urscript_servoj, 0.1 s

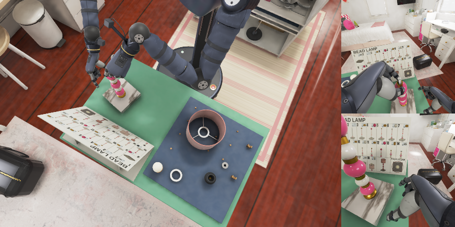R joints 67 33 -110 78 54 -7 71, 571 -48 69, -13 56 -82, 97 23 0, 59, tips 15 -4 125, 15 97 125, 6 43 75, -10 41 66, -22 39 59. L joints 32 16 -38 120 5 -98 83, 542 59 283, 26 -43 -87, -86 -51 0, 10, tips 15 -29 124, 15 -63 125, 7 -45 63, -10 -43 56, -22 -42 51. Torso joints 742. Base. Camera 602 554 1081, -18 -24 -95, -80 60 0
servoj([1.1727, 0.5685, -1.9135, 1.3671, 0.9510, -0.1239, 1.2475]) # right
rq_move(97) # right
set_thumb([0.015, -0.004, 0.125]) # right
set_index([0.015, 0.097, 0.125]) # right
set_middle([0.006, 0.043, 0.075]) # right
set_ring([-0.010, 0.041, 0.066]) # right
set_little([-0.022, 0.039, 0.059]) # right
servoj([0.5638, 0.2716, -0.6585, 2.0906, 0.0861, -1.7066, 1.4445]) # left
rq_move(229) # left
set_thumb([0.015, -0.029, 0.124]) # left
set_index([0.015, -0.063, 0.125]) # left
set_middle([0.007, -0.045, 0.063]) # left
set_ring([-0.010, -0.043, 0.056]) # left
set_little([-0.022, -0.042, 0.051]) # left
set_torso([0.742])
set_base([0.000, 0.000, 0.0000])

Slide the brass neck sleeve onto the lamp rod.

servoj([1.1710, 0.5691, -1.9098, 1.3688, 0.9482, -0.1271, 1.2478]) # right
rq_move(98) # right
set_little([-0.021, 0.039, 0.059]) # right
servoj([0.5609, 0.2935, -0.6306, 2.1363, 0.1107, -1.7381, 1.4329]) # left
rq_move(206) # left
set_thumb([0.015, -0.023, 0.124]) # left
set_index([0.015, -0.070, 0.125]) # left
set_middle([0.007, -0.044, 0.067]) # left
set_ring([-0.010, -0.041, 0.060]) # left
set_little([-0.022, -0.041, 0.054]) # left
